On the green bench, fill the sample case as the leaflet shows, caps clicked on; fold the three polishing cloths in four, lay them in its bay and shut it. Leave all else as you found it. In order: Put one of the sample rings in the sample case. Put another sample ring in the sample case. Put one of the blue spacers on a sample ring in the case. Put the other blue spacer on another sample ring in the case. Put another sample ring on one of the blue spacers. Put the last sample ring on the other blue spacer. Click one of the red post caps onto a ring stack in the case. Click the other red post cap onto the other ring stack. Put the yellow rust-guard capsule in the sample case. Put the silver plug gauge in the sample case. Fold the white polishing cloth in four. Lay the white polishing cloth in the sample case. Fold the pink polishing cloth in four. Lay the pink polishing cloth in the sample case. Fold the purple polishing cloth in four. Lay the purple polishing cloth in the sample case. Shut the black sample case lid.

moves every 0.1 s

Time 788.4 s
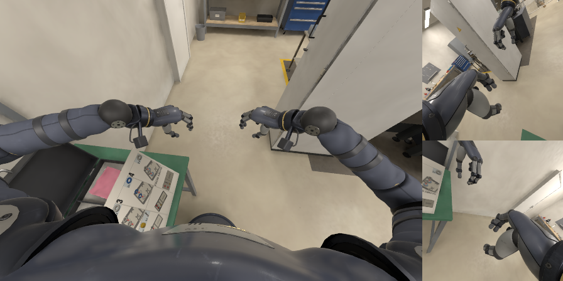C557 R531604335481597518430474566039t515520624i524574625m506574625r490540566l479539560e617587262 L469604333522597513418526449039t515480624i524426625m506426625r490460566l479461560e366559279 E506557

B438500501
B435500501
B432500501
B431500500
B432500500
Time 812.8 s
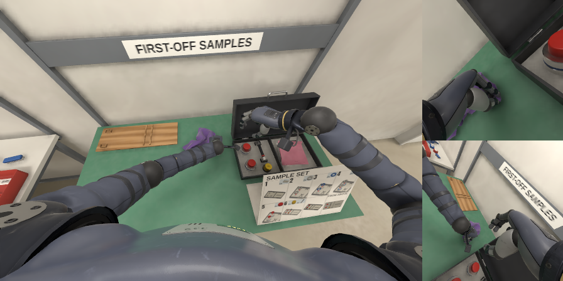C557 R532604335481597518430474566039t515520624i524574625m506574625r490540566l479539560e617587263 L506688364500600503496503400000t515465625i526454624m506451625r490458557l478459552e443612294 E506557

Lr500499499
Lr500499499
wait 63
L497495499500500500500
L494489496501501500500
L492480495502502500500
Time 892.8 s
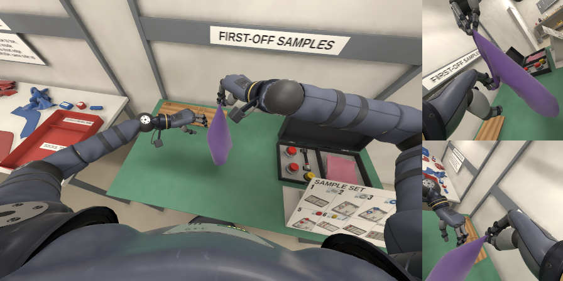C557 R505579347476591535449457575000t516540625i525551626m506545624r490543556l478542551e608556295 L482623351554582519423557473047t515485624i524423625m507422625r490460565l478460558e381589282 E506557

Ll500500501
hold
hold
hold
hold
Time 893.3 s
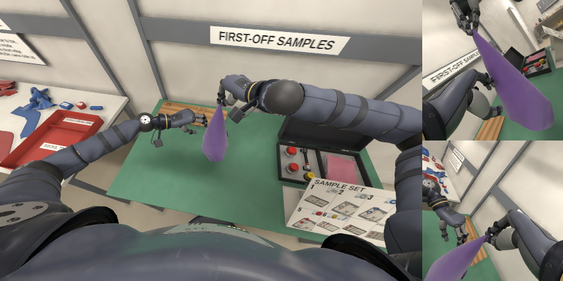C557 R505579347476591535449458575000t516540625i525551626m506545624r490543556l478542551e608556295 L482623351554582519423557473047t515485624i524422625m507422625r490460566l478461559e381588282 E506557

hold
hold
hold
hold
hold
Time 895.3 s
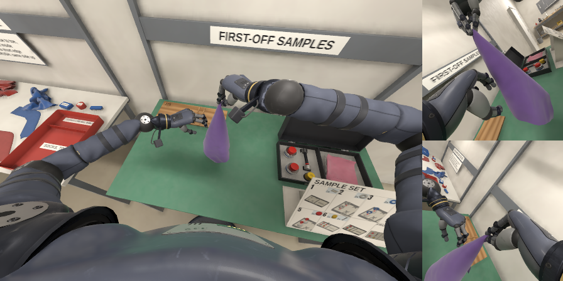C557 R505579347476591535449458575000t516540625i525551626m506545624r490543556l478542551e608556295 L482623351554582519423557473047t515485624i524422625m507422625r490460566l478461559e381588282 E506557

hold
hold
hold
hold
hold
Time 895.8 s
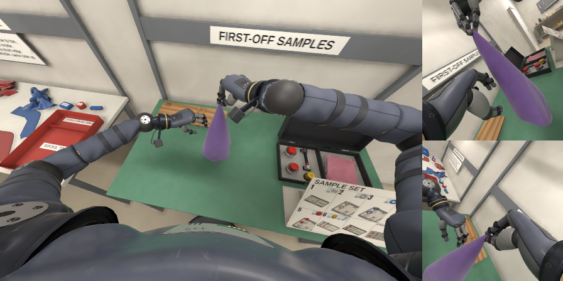C557 R505579347476591535449458575000t516540625i525551626m506545624r490543556l478542551e608556295 L482623351554582519423557473047t515485624i524422625m507422625r490460566l478461559e381588282 E506557

hold
hold
hold
hold
hold
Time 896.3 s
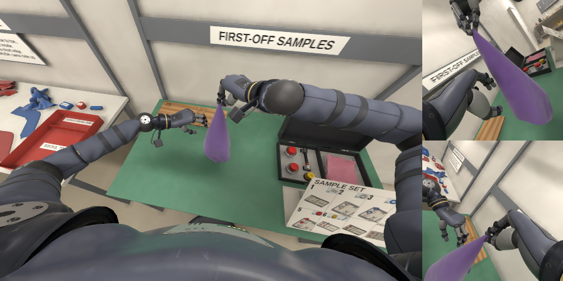C557 R505579347476591535449458575000t516540625i525551626m506545624r490543556l478542551e608556295 L482623351554582519423557473047t515485624i524422625m507422625r490460566l478461559e381588282 E506557

hold
hold
hold
hold
hold
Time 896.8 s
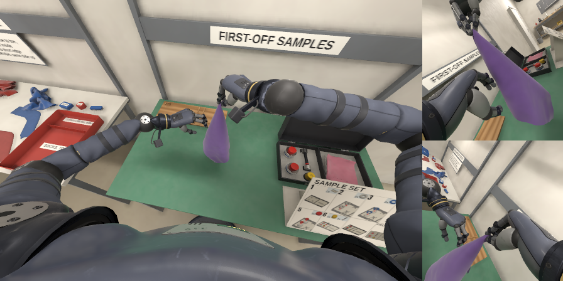C557 R505579347476591535449458575000t516540625i525551626m506545624r490543556l478542551e608556295 L482623351554582519423557473047t515485624i524422625m507422625r490460566l478461559e381588282 E506557

hold
hold
hold
hold
hold
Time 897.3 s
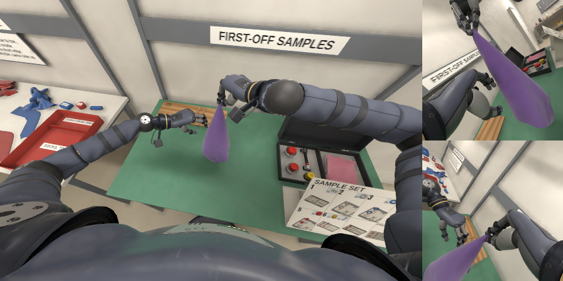C557 R505579347476591535449458575000t516540625i525551626m506545624r490543556l478542551e608556295 L482623351554582519423557473047t515485624i524422625m507422625r490460566l478461559e381588282 E506557

hold
hold
hold
hold
hold
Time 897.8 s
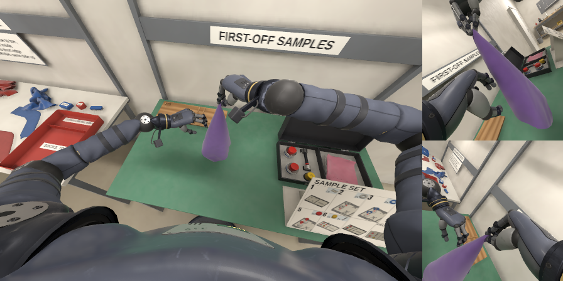C557 R505579347476591535449458575000t516540625i525551626m506545624r490543556l478542551e608556295 L482623351554582519423557473047t515485624i524422625m507422625r490460566l478461559e381588282 E506557

hold
hold
hold
hold
hold
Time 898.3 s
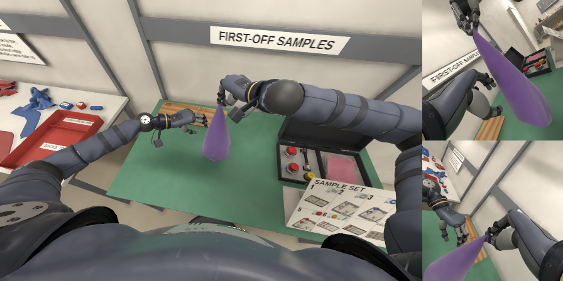C557 R505579347476591535449458575000t516540625i525551626m506545624r490543556l478542551e608556295 L482623351554582519423557473047t515485624i524422625m507422625r490460566l478461559e381588282 E506557

hold
hold
hold
hold
hold
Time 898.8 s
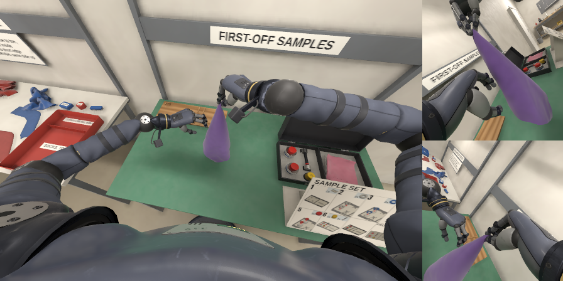C557 R505579347476591535449458575000t516540625i525551626m506545624r490543556l478542551e608556295 L482623351554582519423557473047t515485624i524422625m507422625r490460566l478461559e381588282 E506557

hold
hold
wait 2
Lt500499500i500501500m500501500
R501500499500498499500 L500501499499499499500t500491500i500509500m500509500
R501500498500495499500 L499502499497498499500t500496500i500501500m500501500
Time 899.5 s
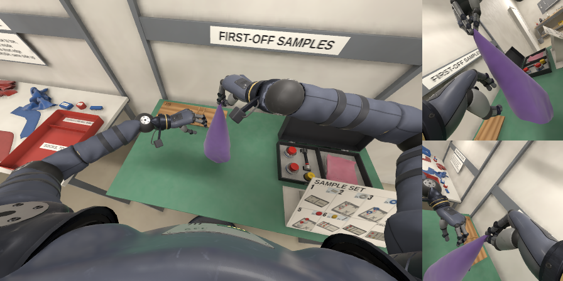C557 R505579346476591534447458574000t516540625i525551626m506545624r490543556l478542551e608556294 L482623351555582518424558471039t515481624i524427625m507427625r490460566l478461559e381589282 E506557

R502499498500491499500 L498503500494497498500t501487498i500505499m500505499r500500498l501500499
R502499497500489499500 L498503500493497497500t500496500i500505500m500505500r500500501l501500500
R503499496499487499500 L498504499491496497500i500504500m500505500r500500501
R502500495499486498500 L497505499490495497500t499500501i500503501m500504501
R502500495500486498500 L497505500491495497500t500496499i500502499m500502499r500500499
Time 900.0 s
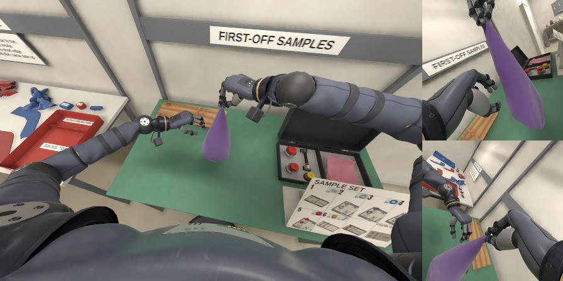C557 R506579344472592528431460560000t516540625i525551626m506545624r490543556l478542551e612551291 L481625350558581510429556457028t515475624i524431626m507432625r490460566l479461559e380589281 E506557

R502499495500486499500 L497506500491495496500t501484496i499508498m499507497r500500497l500500498
R503499496499486499500e504484496 L497505500490495496500t500498500i500502500m500502500r500501500l500501500
R503500496499485498500e504485497 L497505499490495496500t500493498i500504499m500504499r500500499l500500499
R502499496500485498500e502490499 L497505499491495496500t499508502i501497501m500497502r500500502l500500502
R502500496500486499500e500497500 L497505500491495497500m500498501l500500501
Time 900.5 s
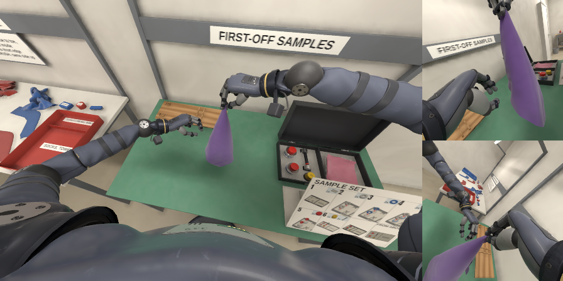C557 R507579342468593519416463540000t516541625i525551626m506545624r490543556l478542551e615545289 L480628350563577501438552441018t515468623i524435625m506435625r490460565l479461559e380589280 E506557

R502500495500486499500 L497505500490496497500
R502500495500485498500 L497505500490496496500
R502500495499485498500 L497506499490495496500
R502500495499486498500 L497505499491495497500e497497500
R501500495500486498500 L497505499491495497500e497497500
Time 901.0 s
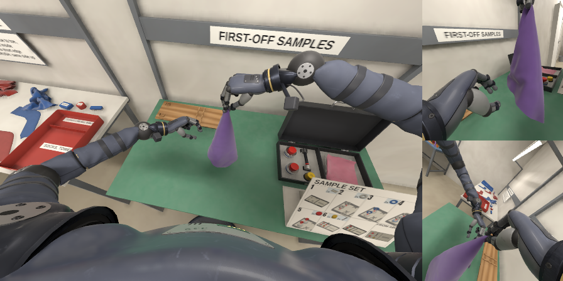C557 R508579339467594510407466516000t516541624i525551626m506545624r490543556l478542551e614548290 L478630349568573493447543427025t515473624i524433625m506433625r490460566l479461560e380589279 E506557

R501499496500485499500 L497505499490495496500e499499499
R502499496499485499500 L497506499490495496500
R502500496499485498500 L497506499491495497500
R502500496500486498500 L497506499491495497500
R502500495500486498500 L497505500490495496500
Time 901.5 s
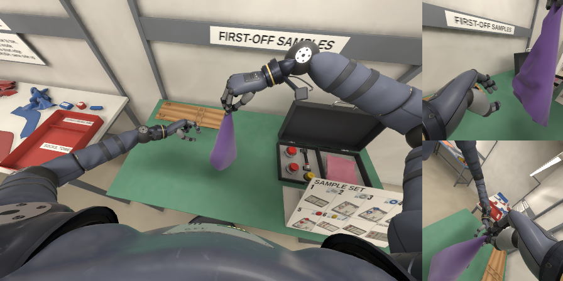C557 R509579336468595501406468491000t516541624i525551626m506545624r490543556l478542551e610552294 L477634349574566487457532416025t515473624i524433625m506433625r490460566l479461560e379589279 E506557

R502500495500486498500 L497505500490495496500
R501499496500485498500e489500510 L497505499491496497500
R502500496499485498500e489498510 L496506499491496497500
R502500496499486498500e490498509 L497506499490495496500
R502500496500486498500 L497506499490495496500
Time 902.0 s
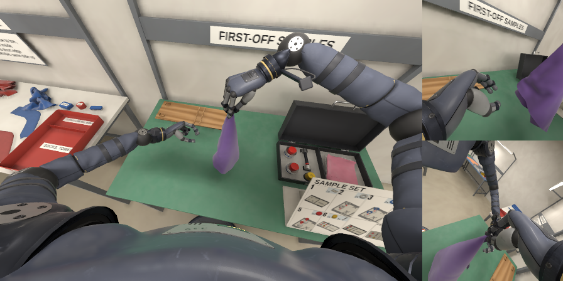C557 R510579333472596492411471466000t516541624i525551626m506545624r490543556l478542551e604552299 L476636348580557483467519408025t515473624i524433625m506433625r490460566l479461560e379589278 E506557

R502499496500486498500 L497505499491495497500
R501499495499486498500 L497505498491495497500
R501499495499486498500 L498505498491495496500
R501500496500487498500 L498505499491496497500
R501500496500489499500 L498504500493497498500
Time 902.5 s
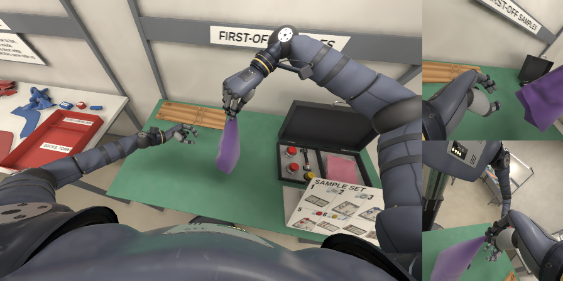C557 R512579331478597485421474444000t516541624i525551626m506545624r490543556l478542551e598552304 L474638348585550481475505403025t515473624i524433625m506433625r490460566l479461560e379589277 E506557

R501500497500492499500 L498503500495497498500
R501500498500495499500 L499502499496498498500
R501500499500497499500 L500501499
hold
hold
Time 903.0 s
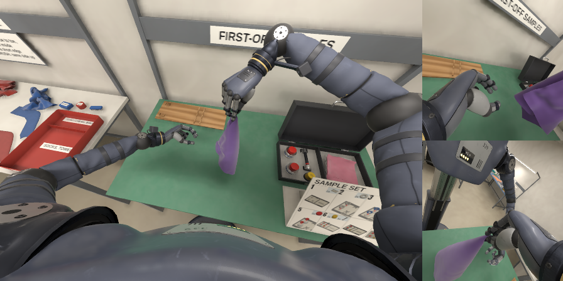C557 R512579330480597484425474439000t516541624i525551626m506545624r490543556l478542551e595552305 L474639347586547481478501403025t515473624i524433625m506433625r490460566l479461560e379589277 E506557

hold
hold
hold
hold
hold
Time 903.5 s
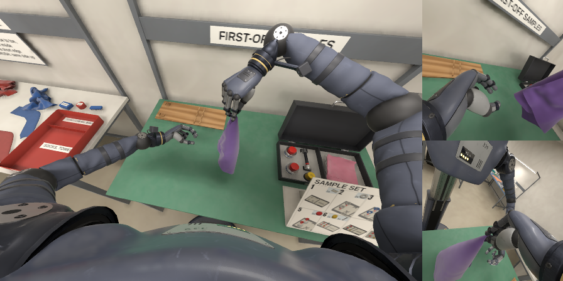C557 R512579330480597484425475439000t516541624i525551626m506545624r490543556l478542551e595552305 L474639347586547481478501403025t515473624i524433625m506433625r490460566l479461560e379589277 E506557

hold
hold
hold
hold
hold
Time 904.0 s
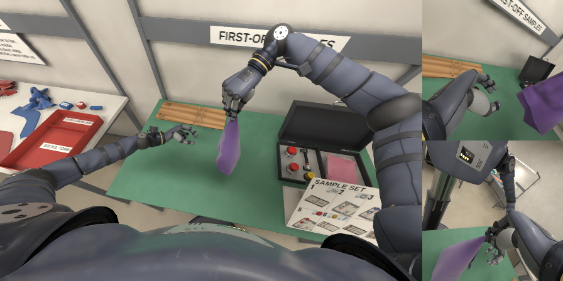C557 R512579330480597484425475439000t516541624i526551626m506545624r490543556l478542551e595552305 L474639347586547481478501403025t515473624i524433625m506433625r490460566l479461560e379589277 E506557

hold
hold
hold
hold
hold
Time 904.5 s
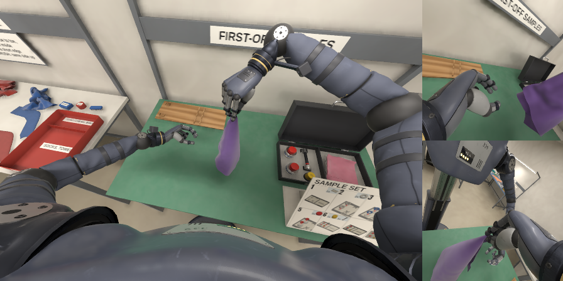C557 R512579330480597484425475439000t517541624i526551626m506544624r490543556l478542551e595552305 L474639347586547481478501403025t515473624i524433625m506433625r490460566l479461560e379589277 E506557

hold
hold
hold
hold
hold
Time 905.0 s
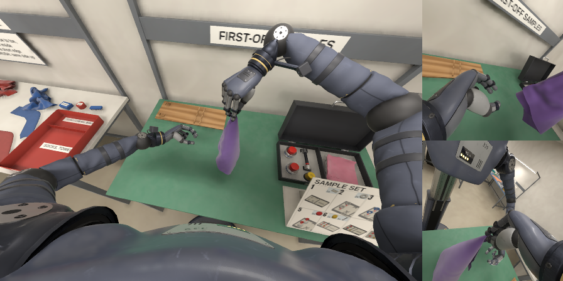C557 R512579330480597484425475439000t517541624i526551626m506544624r490543556l478542551e595552305 L474639347586547481478501403025t515473624i524433625m506433625r490460566l479461560e379589277 E506557

hold
hold
hold
hold
Ri493482492
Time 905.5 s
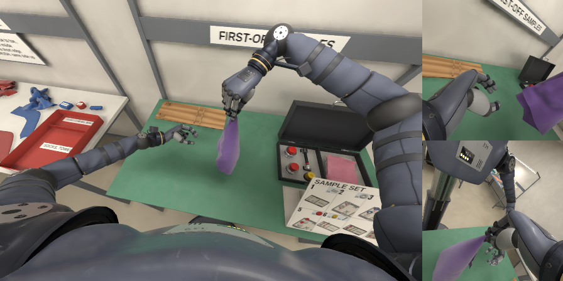C557 R512579330480597484425475439000t517541624i525551626m506544624r490543556l478542551e595552305 L474639347586547481478501403025t515473624i524433625m506433625r490460566l479461560e379589277 E506557

hold
hold
hold
hold
hold
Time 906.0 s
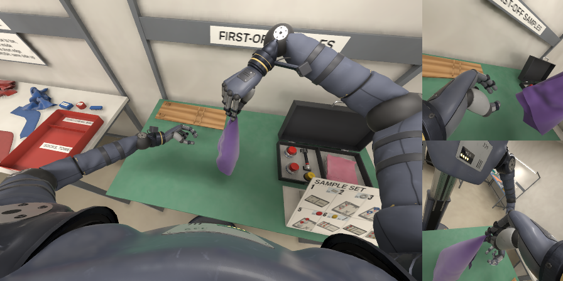C557 R512579330480597484425475439000t517541624i526551626m506544624r490543556l478542551e595552305 L474639347586547481478501403025t515473624i524433625m506433625r490460566l479461560e379589277 E506557

hold
hold
hold
hold
hold
hold
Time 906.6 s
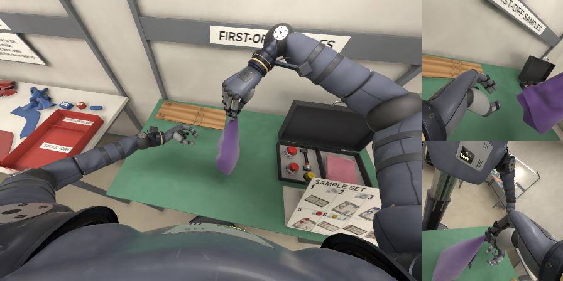C557 R512579330480597484425475439000t517541624i526551626m506544624r490543556l478542551e595552305 L474639347586547481478501403025t515473624i524433625m506433625r490460566l479461560e379589277 E506557

hold
hold
hold
hold
hold
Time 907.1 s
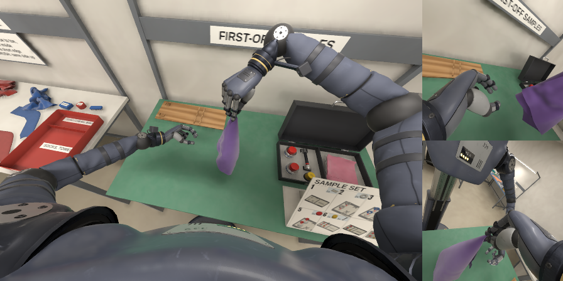C557 R512579330480597484425475439000t517541624i526551626m506544624r490543556l478542551e595552305 L474639347586547481478501403025t515473624i524433625m506433625r490460566l479461560e379589277 E506557

hold
hold
hold
hold
hold
hold
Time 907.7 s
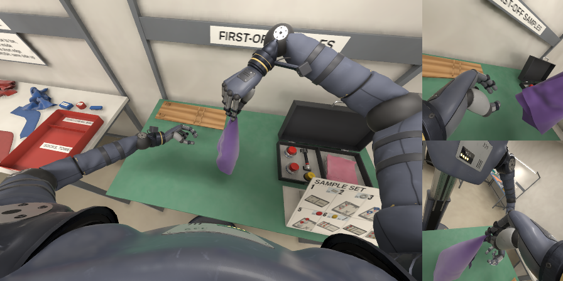C557 R512579330480597484425475439000t517541624i526551626m506544624r490543556l478542551e595552305 L474639347586547481478501403025t515473624i524433625m506433625r490460566l479461560e379589277 E506557

hold
hold
R499500498500499500500 L500499499499502500500
R499500497501497500500 L501498498499504500500
R498500496501495500500e497496502 L501497497500506499500
R497499495501494499500 L502496496499508499500
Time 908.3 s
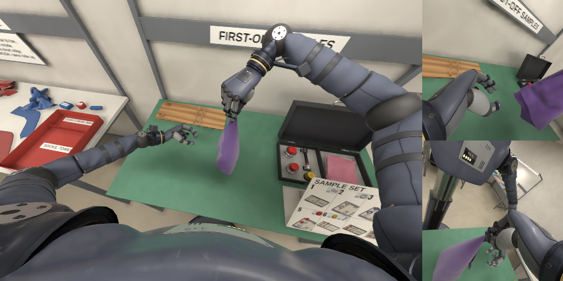C557 R511579329481597484428475436000t517541624i526551626m506544624r490543556l478542551e594551306 L474639347585546476472500404025t515473624i524433625m506433625r490460566l479461560e379589278 E506557

R496499495502493499500 L502496496499509499500
R496500494502493499500 L502495496499510499500
R496500494502492499500 L502495496499511498500
R496499494501492499500 L502495495499511498500e505498510
R497499494501492499500 L502495495499510498500
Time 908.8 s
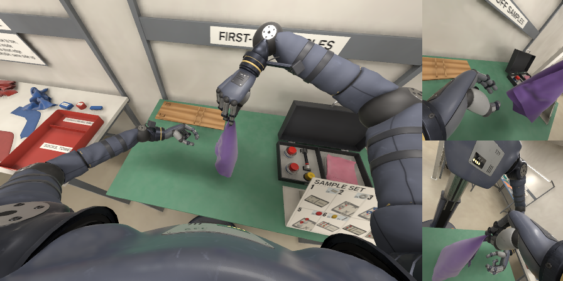C557 R510579326485598485437479425000t517541624i526551626m506544624r490543556l478542551e590551308 L475636343580543459455499411025t515473624i524433625m506433625r490460566l479461560e381589282 E506557

R497500494502492499500 L502495496499510499500
R496500493502492498500 L503496495499511499500
R496500493502492498500 L503496495499511499500
R496500493502492499500 L503495495499511499500
R496500494501493499500 L502495496499510498500
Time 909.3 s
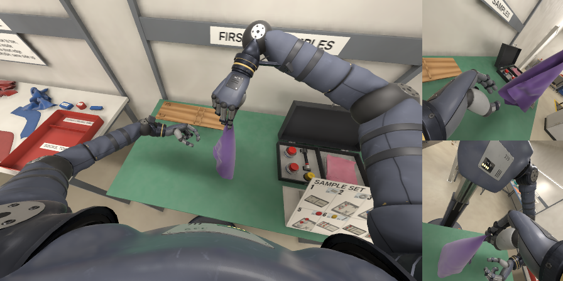C557 R508579323490599486448483416000t517541624i526551626m506544624r490543556l478542551e586550310 L476634340572541443438499421025t515473624i524433625m506433625r490460566l479461560e385590287 E506557

R497499494501493499500 L503495495499510498500
R497500494502492499500 L503495495499511499500
R496500493502492499500 L503495495499511499500
R496500493502492499500 L503496495498510499500
R496499493502492499500e493494503 L503495495499511498500
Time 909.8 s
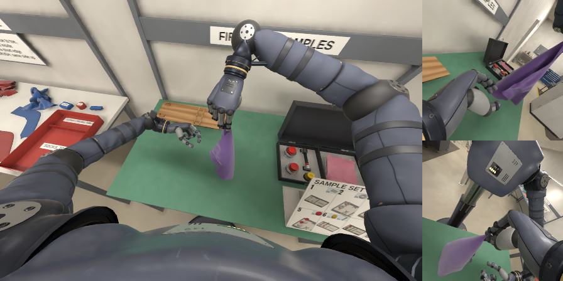C557 R506579320494599488461487409000t517541624i526551626m506544624r490543556l478542551e582549312 L477631337560537429424499435025t515473624i524433625m506433625r490460566l479461560e390590292 E506557

R496499494501492499500 L503495495499511498500
R497500494501493499500 L503496496499509499500
R497500495501494499500 L502497496499507499500
R498500496501496499500 L502497497499506499500
R499499497501497499500 L502498498500505500500
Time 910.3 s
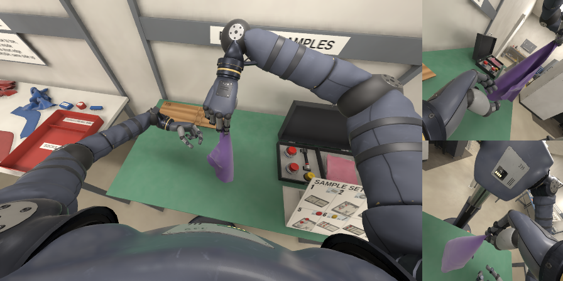C557 R504579317497599490472489405000t518542624i526551626m506544624r490543556l478542551e578547313 L478629335549534420415500448025t515473624i524433625m506433625r490460566l479461560e395590297 E506557

hold
hold
R500500500
hold
hold
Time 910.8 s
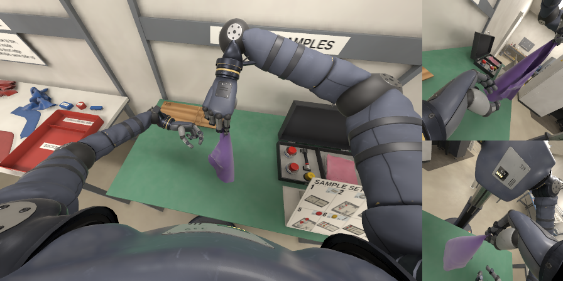C557 R504579317497599490473490404000t518542624i526551626m506544624r490543556l478542551e577547313 L478629335547535419414500450025t515473624i524433625m506433625r490460566l479461560e396590298 E506557

hold
hold
hold
hold
hold
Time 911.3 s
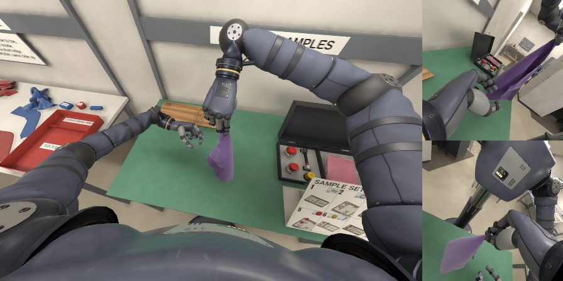C557 R504579317497599490473490404000t518542624i526551626m506544624r490543556l478542551e577547313 L478629335547535419414500450025t515473624i524433625m506433625r490460566l479461560e396590298 E506557

hold
hold
hold
hold
hold
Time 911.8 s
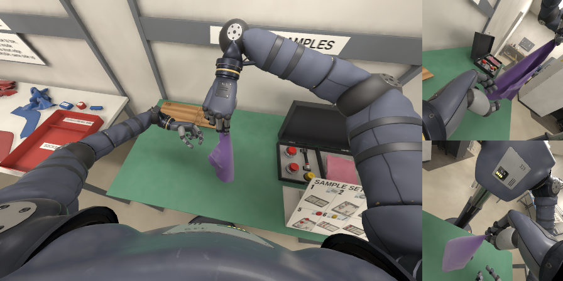C557 R504579317497599490473490404000t518542624i526551626m506543623r490543556l478542551e578547313 L478629335547535419414500450025t515473624i524433625m506433625r490460566l479461560e396590298 E506557

hold
hold
hold
hold
hold
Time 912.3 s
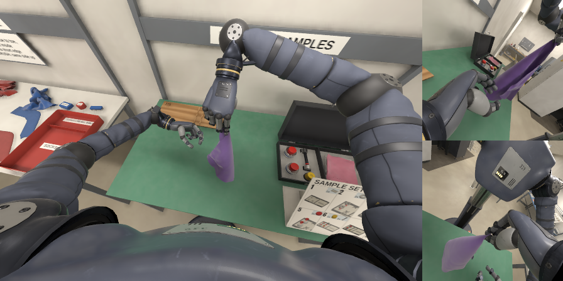C557 R504579317497599490473490404000t518542624i526551626m506543623r490543556l478542551e578547313 L478629335547535419414500450025t515473624i524433625m506433625r490460566l479461560e396590298 E506557

hold
hold
hold
hold
hold
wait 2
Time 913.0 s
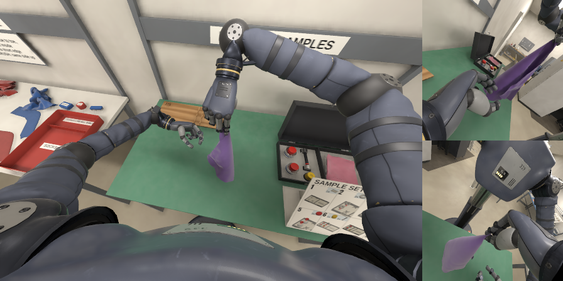C557 R504579317497599490473490404000t518542624i526551626m506543623r490543556l478542551e578547313 L478629335547535419414500450025t515473624i524433625m506433625r490460566l479461560e396590298 E506557

hold
hold
L502500499499501499500t500499500m500501500
L504501499499502499500t501493499i499503500m500504499r500500499l500500499
L506502499499503500500t500498500i500501500m500501500l501500500
L507502498498503500500t501491498i499504499m500504498r500500498l500500499
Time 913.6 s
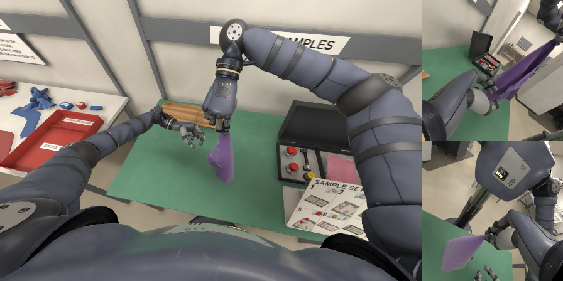C557 R504579317497599490473490404000t518542624i526551626m506543623r490543556l478542551e578547313 L480629334545533417412500453019t515469624i524435625m506436625r490460566l479461559e398591299 E506557

L508502497498504499500t500499500i500501500m500501500r500500501l500500501e509500507
L508503497498504499500t500502501m500499501r500500501
L509503497498504499500m500498501
L509503497498504499500
L509503497498505499500
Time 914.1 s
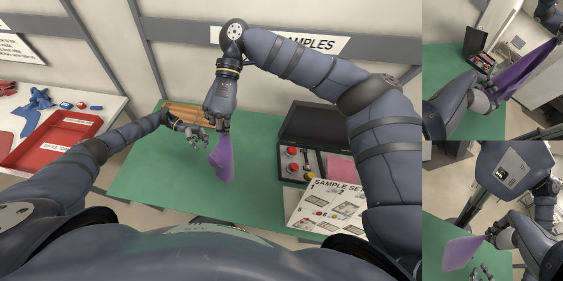C557 R504579317497599490473490404000t518542624i526551626m506543623r490543556l478542551e578547313 L484630332540529413409500459020t515470625i523436625m506435625r490460566l478461560e404592302 E506557

L508503496498505499500t500501500
L508504495498504499500
L508504494498503499500
L508504491499502500500
L506504489
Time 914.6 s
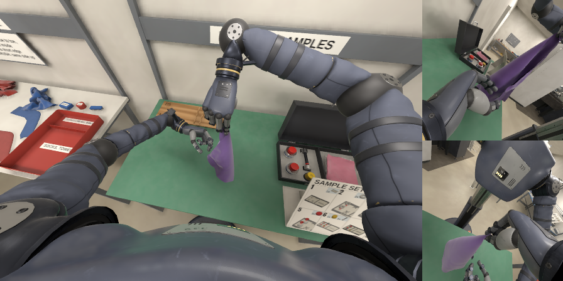C557 R504579317497599490473490404000t518542624i526551626m506543623r490543556l478542551e577547313 L488633329534525409406500465020t515471624i523436625m506435625r490460566l478461560e409594304 E506557

L505504487
L504503486
L503503488
L502502490
L502502492
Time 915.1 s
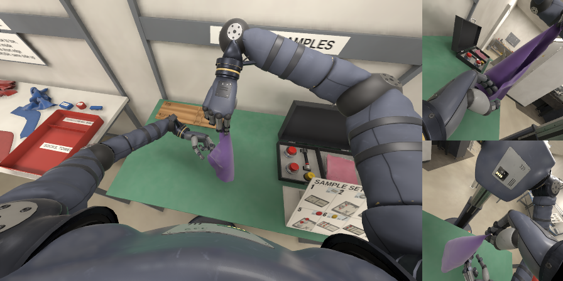C557 R504579317497599490473490404000t518542624i526551626m506543623r490543556l478542551e578547313 L490634322534526409406500465020t515471624i523436625m506435625r490460566l478461560e407596300 E506557

L502501494
hold
hold
hold
hold
